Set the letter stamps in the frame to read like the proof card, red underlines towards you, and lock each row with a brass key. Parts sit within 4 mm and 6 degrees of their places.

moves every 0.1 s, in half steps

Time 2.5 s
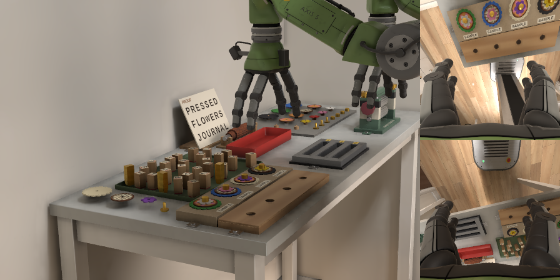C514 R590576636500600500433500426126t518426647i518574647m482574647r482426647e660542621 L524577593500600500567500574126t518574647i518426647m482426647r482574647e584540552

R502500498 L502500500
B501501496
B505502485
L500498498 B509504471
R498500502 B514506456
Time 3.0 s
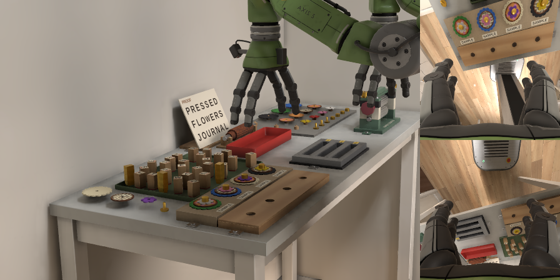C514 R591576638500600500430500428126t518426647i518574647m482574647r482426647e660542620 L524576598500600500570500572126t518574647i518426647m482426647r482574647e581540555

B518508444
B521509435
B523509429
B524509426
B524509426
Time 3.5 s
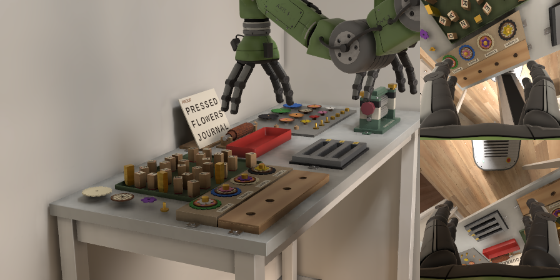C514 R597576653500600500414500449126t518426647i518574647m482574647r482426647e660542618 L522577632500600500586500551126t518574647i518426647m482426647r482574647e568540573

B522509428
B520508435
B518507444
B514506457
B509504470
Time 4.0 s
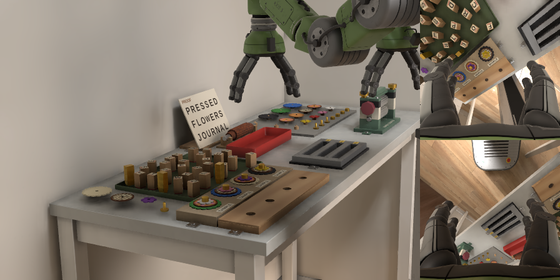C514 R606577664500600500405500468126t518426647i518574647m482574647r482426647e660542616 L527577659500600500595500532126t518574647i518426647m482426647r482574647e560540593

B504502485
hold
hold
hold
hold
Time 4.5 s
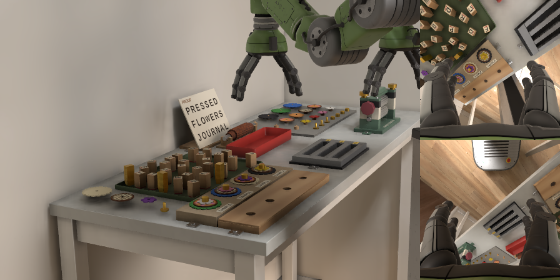C514 R607576664500600500405500470126t518426647i518574647m482574647r482426647e660542616 L529576660500600500595500531126t518574647i518426647m482426647r482574647e559540595

hold
R502500502 L500502500t500496500i500504500m500504500r500496500
R504500502500502500500 L500506498t500490500i500510500m500510500r500490500
R509498505500506500500 L502516498t500488500i500512500m500512500r500488500
R517498512500510500500 L502524498t500490500i500511500m500511500r500489500
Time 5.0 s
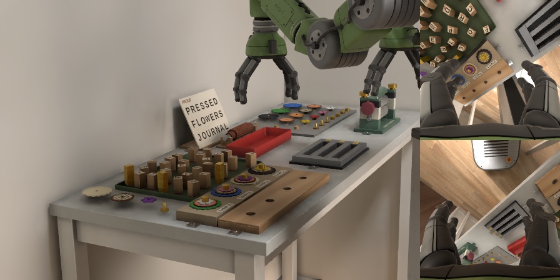C514 R608576665500600500404500471126t518426647i518574647m482574647r482426647e660542616 L528578660500600500595500530113t518564647i518436647m482436647r482564647e559542595

R524500519500512500500 L500530498t500493500i500511500m500511500r500489500
R527500525500516500500 L500532498498500500500t500495500i500511500m500511500r500489500
R529500525500518500500 L500534498496500498500t500495500i500511500m500511500r500489500
R531500526502518500500 L500534500494500497500t500494500i500511500m500511500r500489500
R534500524502518498500 L498534502490502497500t500493500i500511500m500511500r500489500
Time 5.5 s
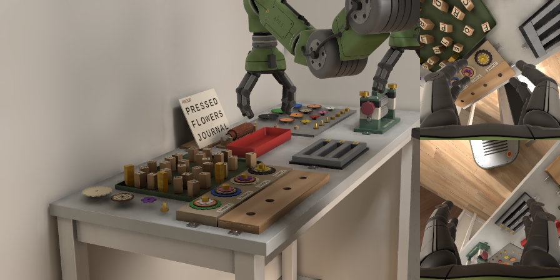C514 R616577672500600500401500487126t518426647i518574647m482574647r482426647e659542615 L528588660501600496595500530083t518553647i518454647m482454647r482546647e559546595

R534498524500518498500 L494532501488508497500t500492500i500511500m500511500r500489500
R534498522500518500500 L484534500486518496500t500491500i500512500m500512500r500488500e487496525
R534500520500516500500 L474534501486530496500t500491500i500512500m500512500r500488500e484498530
R530500516500514500500 L459532503486546498500t500491500i500512500m500512500r500488500e482500534
R523498511500512498500 L449532504486560500500t500490500i500513500m500513500r500487500e480504536
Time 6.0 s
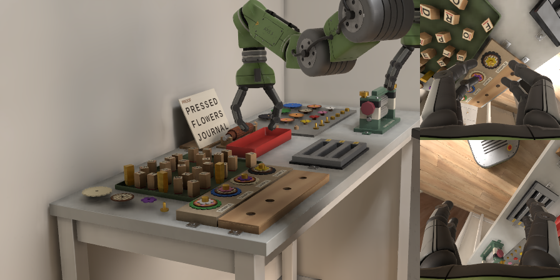C514 R624577677500600499400500502126t518426647i518574647m482574647r482426647e658542615 L521597661501598482600500503052t518539647i518471647m482471647r482529647e555546603

R513498506 L441530505486570502500t500488500i500506500m500506500r500494500e480506536
R508500503502502500500 L437528507485576504500t500488500i500506500m500506500r500494500
R504500500502502500500 L433518508487582507500t500488500
L435508509489582509500t500493498i500514496m500514496r500486496
L437502509491582509500t500498500i500501500m500501500r500499500
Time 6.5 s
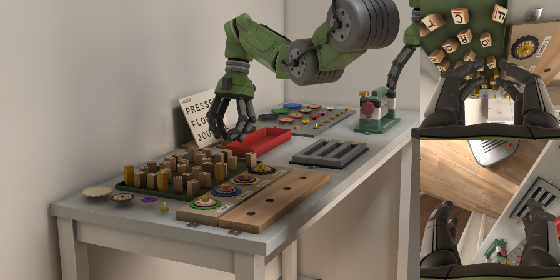C514 R625577678500600500400500504126t518426647i518574647m482574647r482426647e658542614 L505603663484596475583499444026t518523647i518481646m482481646r482519646e551552611

L439498509495580508500t500498500
L443496508497574506500
L449496506500568504500
L459498505500554502500i500499500m500499500r500501500
L469498505502540502500
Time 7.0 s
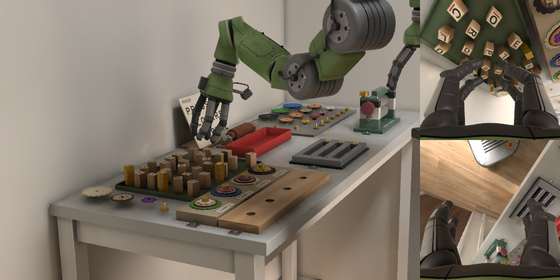C514 R625577678500600500400500504126t518426647i518574647m482574647r482426647e658542614 L490602666469594488534499406026t518521647i518480647m482480647r482520647e549559609

L483498504502526502500
L494498499500514502500
L498498498
hold
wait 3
R502498496 L502498498
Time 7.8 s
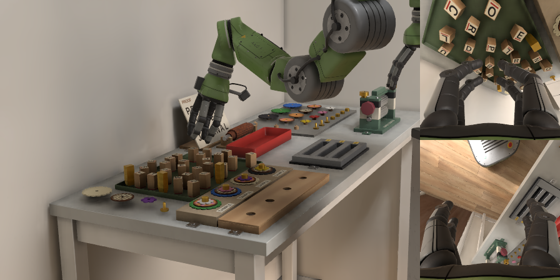C514 R625577678500600500400500504126t518426647i518574647m482574647r482426647e658542614 L488602667466594492522500402026t518521647i518479647m482479647r482521647e549560608

hold
L504498498
hold
hold
L500498498
R502504498 L500502498
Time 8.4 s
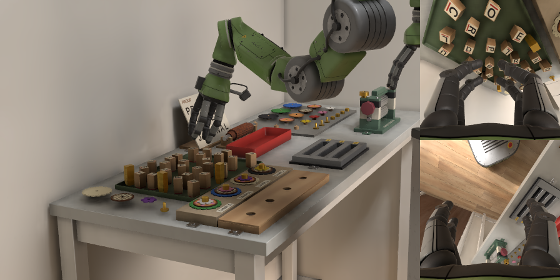C514 R625576678500600500400500504126t518426647i518574647m482574647r482426647e659542614 L488602667466594492522500402026t518521647i518479647m482479647r482521647e550560608

R502516498e500516500 L500516498e498522502
R502532498e500530500 L500532498e498538502
R500538498e500536500 L500538498e500542500
R500528498e500530502 L500526500e500530500
R500514498 L502514498e500516500
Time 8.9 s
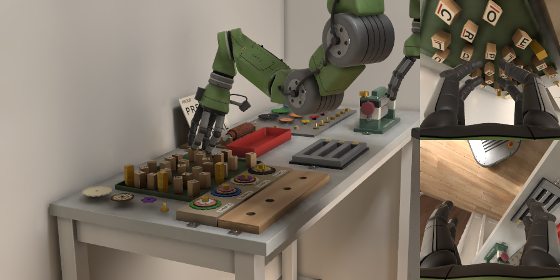C514 R625584678500600500400500504126t518426647i518574647m482574647r482426647e659549614 L488610667466594492522500402026t518521647i518479647m482479647r482521647e549568608

hold
hold
hold
hold
L500510500
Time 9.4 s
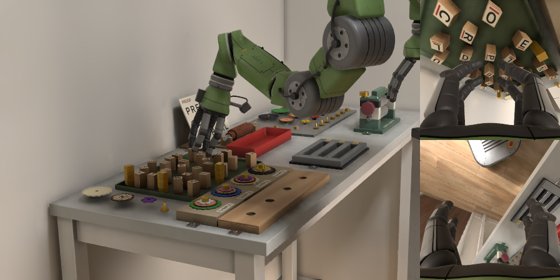C514 R625584678500600500400500504126t518426647i518574647m482574647r482426647e659549614 L488610667466594492522500402026t518521647i518479647m482479647r482521647e550568608

L502522498500500498500
L502526498
L502524498t500497500i500503500m500503500r500497500
L502516498t500495500i500505500m500505500r500495500
L500506498t500495500i500505500m500505500r500495500
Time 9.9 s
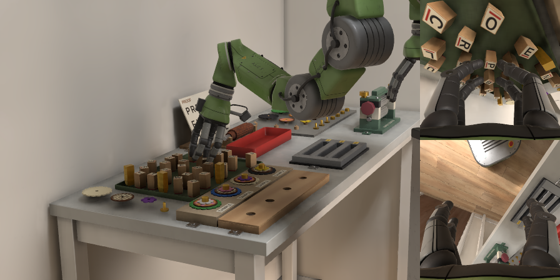C514 R625584678500600500400500504126t518426647i518574647m482574647r482426647e659549614 L488616667467594492522499402023t518519647i518481647m482481647r482519647e550570608

Lt500495500i500506500m500506500r500494500
Lt500501500i500501500m500506500r500494500
L502500498t500501500m500506500r500494500
Lm500506500r500494500
Lm500506500r500494500
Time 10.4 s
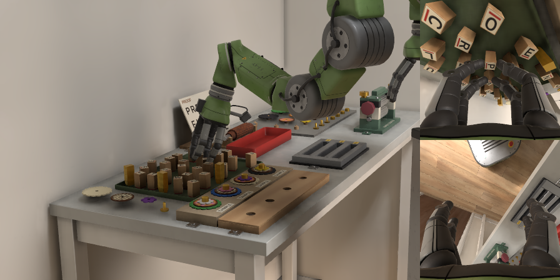C514 R625584678500600500400500504126t518426647i518574647m482574647r482426647e659549614 L488616667467594492522500402019t518518647i518483647m482490647r482510647e550570607

Lm500506500r500494500
Lt500496499i500507498m500504498r500496498
Lt500492497i500512496m500508495r500492495
Lt500489496i500515494m500512493r500488493
L500494500m500511494r500489494
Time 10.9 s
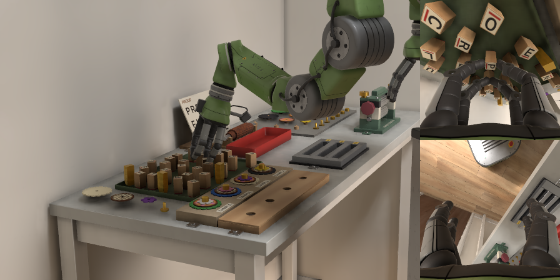C514 R625584678500600500400500504126t518426647i518574647m482574647r482426647e659549614 L488616667467594492522500402016t518516647i518485647m482494646r482506646e550570607

L500486500i500514494
L502468498m500511495r500489495
L504450498502504500500
L512440503502510500500
L523442509500520500500
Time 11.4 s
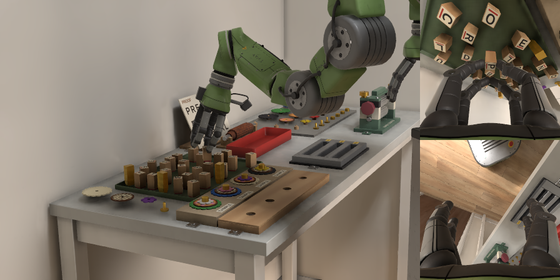C514 R625584678500600500400500504126t518426647i518574647m482574647r482426647e659549614 L489607667467594495518501402015t518516647i518485647m482494646r482506646e550568608

L542456519498540500500
L561474527498558500500
L581488535500574500500
L592496541500584500500
L598500541500588500500
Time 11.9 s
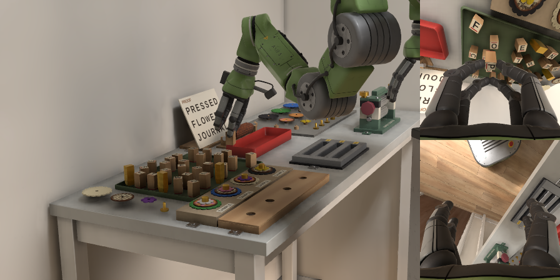C514 R625584678500600500400500504126t518426647i518574647m482574647r482426647e659549614 L506601675468594512464500407015t518516647i518485647m482494646r482506646e556569602

L600500541500590498500
L602500542500592498500
L600500541500592498500
L602502540500590498500
L604504538502590498500
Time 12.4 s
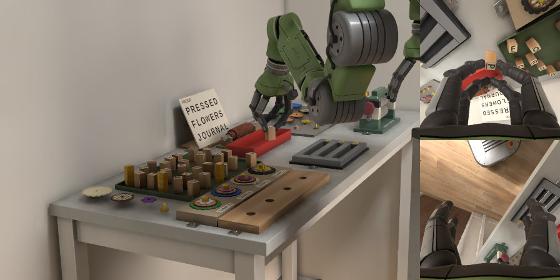C514 R625584678500600500400500504126t518426647i518574647m482574647r482426647e658549614 L533601687487594531407499463015t518516647i518485647m482494646r482506646e559571598

L599510533502586498500
L591514530500580498500
L574516524500566498500
L554514518500550498500
L533510510500530498500
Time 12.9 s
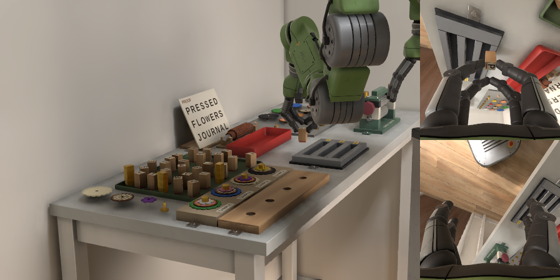C514 R625584678500600500400500504126t518426647i518574647m482574647r482426647e658549614 L554604694508594533403500523015t518516647i518485647m482494646r482506646e560571602

L516504504500514500500
L506502499
L502500498
L500500498500500498500
hold
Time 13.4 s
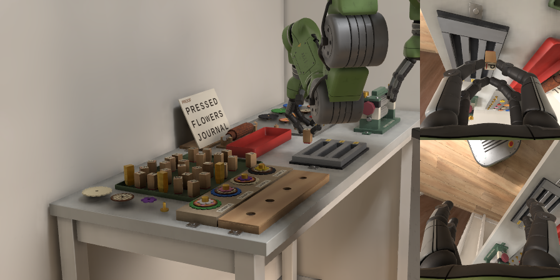C514 R625584678500600500400500504126t518426647i518574647m482574647r482426647e659549614 L558605695511594532406500533015t518516647i518485647m482494646r482506646e560572603

hold
L500498498
hold
hold
L502508498500510500500
L502520500500520500500
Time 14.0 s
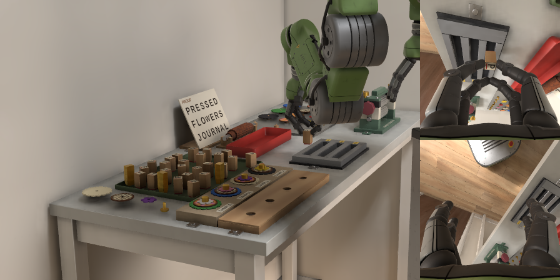C514 R625584678500600500400500504126t518426647i518574647m482574647r482426647e658549614 L558606695513594531407501538015t518516647i518485647m482494646r482506646e560572603

L500528500500516500500
L500528500
L500526498502502500500
L500524496
L501520494
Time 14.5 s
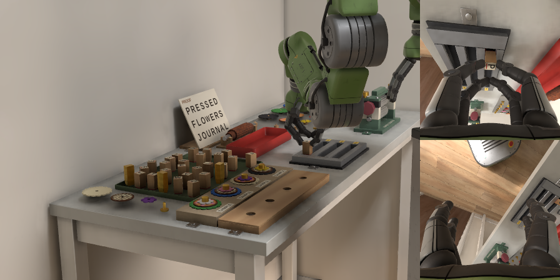C514 R625584678500600500400500504126t518426647i518574647m482574647r482426647e659549614 L558614695515594531410500543015t518516647i518485647m482494646r482506646e560573602

L499514494
L498508496
L498504496
L500500496
hold
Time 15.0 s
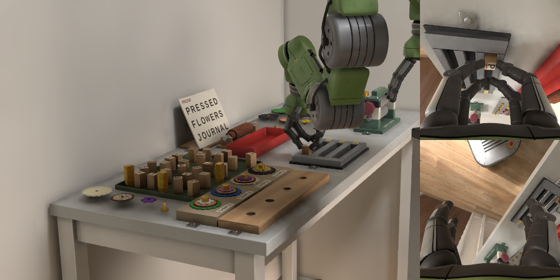C514 R625584678500600500400500504126t518426647i518574647m482574647r482426647e658549614 L558616694515594531410500543015t518516647i518485647m482494646r482506646e560574601

hold
hold
L500500498t500495498i500507498m500506498r500494498
L500502498t500499500i500501500m500501500r500499500
Lt500501500i500499500m500499500r500501500
Lt500502500i500499500m500499500r500501500
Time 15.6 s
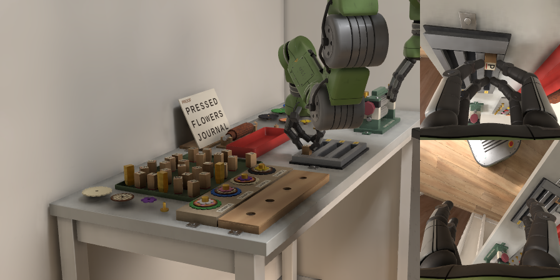C514 R625584678500600500400500504126t518426647i518574647m482574647r482426647e658549614 L558616694515594531410500543018t518517647i518483647m482493646r482507646e560574601

L500494498t500502499i500498499m500498499r500502499
L500486498t500503500i500498500m500497500r500503500
L500482498t500506500i500494500m500489500r500511500
L498480496500498500500t500503500i500496500m500488501r500512501
L485468490500494500500t500501500i500498500
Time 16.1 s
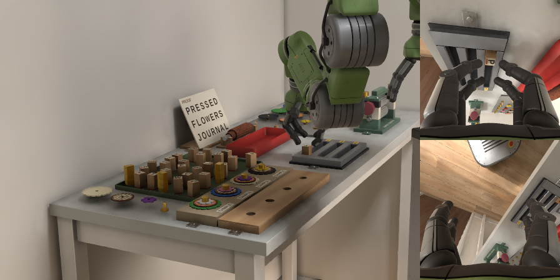C514 R625584678500600500400500504126t518426647i518574647m482574647r482426647e658549614 L558613694515594531409500542028t518523647i518479647m482484646r482516646e560573601

L470460481500490500500t500498500
L444470463502482500500m500498500r500502500
L417484448502474500500
L397494436502466500500
L383498428502462500500
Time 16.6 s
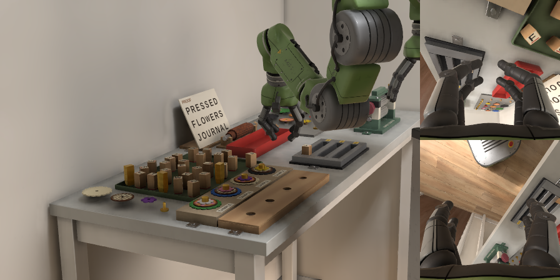C514 R625584678500600500400500504126t518426647i518574647m482574647r482426647e659549614 L540607684509593534403500524027t518521646i518479647m482479647r482521647e560573594

L378498426502460500500
L376498426504458500500
L378500426504458502500
L378504424502458502500
L380508424502460502500
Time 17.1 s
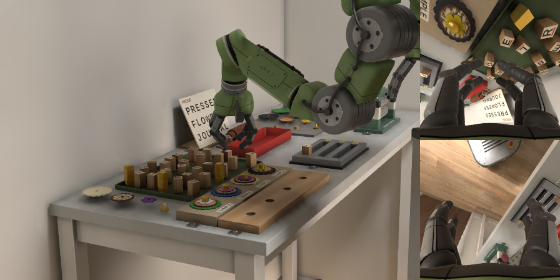C514 R625584678500600500400500504126t518426647i518574647m482574647r482426647e658549614 L508607665496592538401501488027t518521646i518479647m482479647r482521647e562573589

L387510429502462502500
L406512441502468502500
L429512456500476502500
L457510473500486502500
R502500498 L477504485500492504500
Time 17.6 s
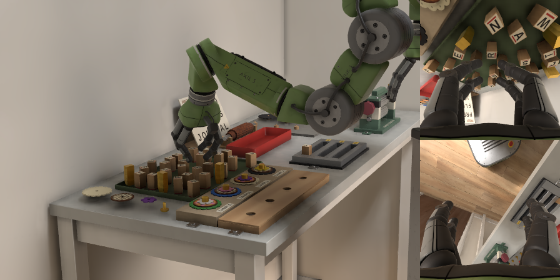C514 R625584678500600500400500504126t518426647i518574647m482574647r482426647e658549614 L485610652487592538407501464027t518521646i518479647m482479647r482521647e558573591

hold
hold
L502498498500500500500
hold
hold
hold
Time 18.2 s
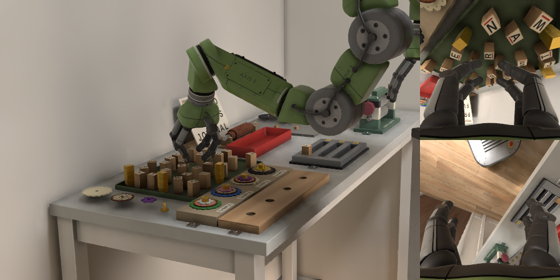C514 R625584678500600500400500504126t518426647i518574647m482574647r482426647e659549614 L484610651485592537407500463027t518521646i518479647m482479647r482521647e558573591

L504510502
L506522503
L504526502
L502524500t500497500i500503500m500503500r500497500
L502516500t500495500i500505500m500505500r500495500
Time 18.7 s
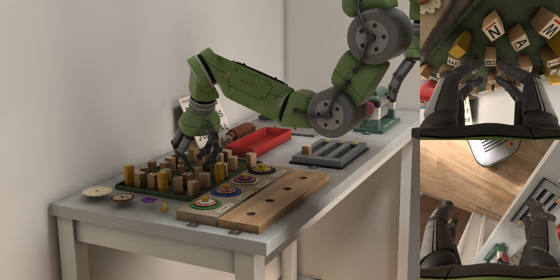C514 R625584678500600500400500504126t518426647i518574647m482574647r482426647e659549614 L485615652485592537407500463024t518519646i518480647m482481647r482519647e559574591

Lt500495500i500505500m500505500r500495500
Lt500495500i500505500m500505500r500495500
Lt500501500i500501500m500505500r500495500
L500500498t500501500m500505500r500495500
Lm500505500r500495500
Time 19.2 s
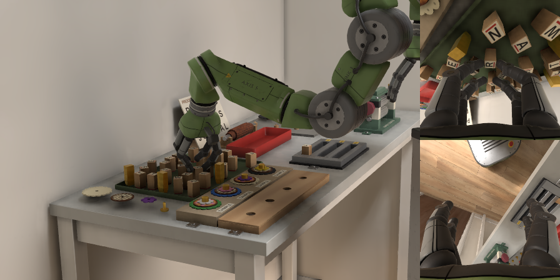C514 R625584678500600500400500504126t518426647i518574647m482574647r482426647e659549614 L485616652485592537407500463019t518517647i518483647m482488647r482512647e559575591

Lm500505500r500495500
Lm500505500r500495500
Lm500505500r500495500
Lt500497499i500505499m500503499r500497499
L502498500t500493497i500510496m500507496r500493496
L502492500t500490496i500514494m500512493r500488493
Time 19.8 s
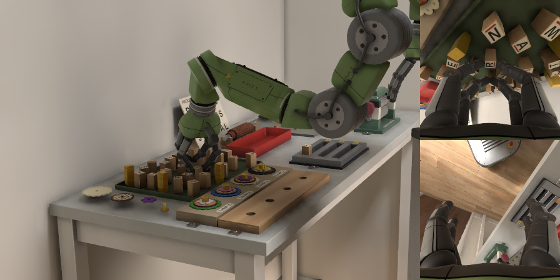C514 R625584678500600500400500504126t518426647i518574647m482574647r482426647e659549614 L485616652485592537407500463017t518517646i518484647m482494646r482506646e559575591

L502484498i500514495
L502466500500498500500
L504450502500496500500
L511440509500488500500t500490497
L522442521500476500500
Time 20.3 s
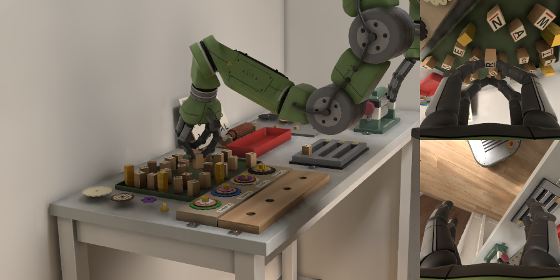C514 R625584678500600500400500504126t518426647i518574647m482574647r482426647e659549614 L486606653483592537409500459015t518516646i518485646m482494645r482506645e558573591

L540458539500456500500
L560476557500438500500
L577490569500422500500
L590496575502412498500
L598500573502408498500
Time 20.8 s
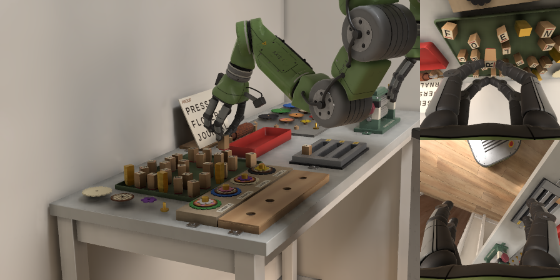C514 R625584678500600500400500504126t518426647i518574647m482574647r482426647e659549614 L502600667466592521447499415015t518516647i518485647m482494645r482506645e560570592

L601500570502408498500
L603500566502410498500
L608500562502410498500
L612500557500408498500
L615502553500406498500
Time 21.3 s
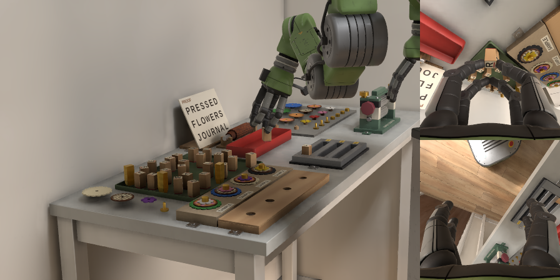C514 R625584678500600500400500504126t518426647i518574647m482574647r482426647e659549614 L529601683461591489526500403015t518516647i518485647m482494645r482506645e560558615

L613506549502408498500
L608514542502412498500
L591518532502426498500
L570518522502442498500
L543512513502462496500e504482535
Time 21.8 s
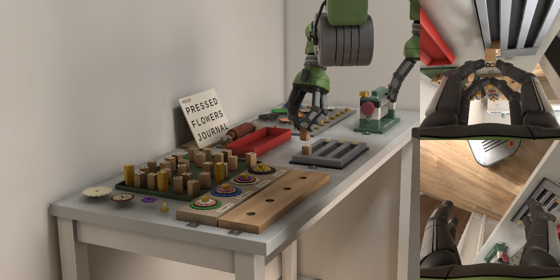C514 R626584678500600500400500504126t518426647i518574647m482574647r482426647e659549614 L555604693475591466582501443015t518516647i518485647m482494645r482506645e565540637

L521506506502480496500e500496518
Le499502506
L500500498500498498500
hold
hold
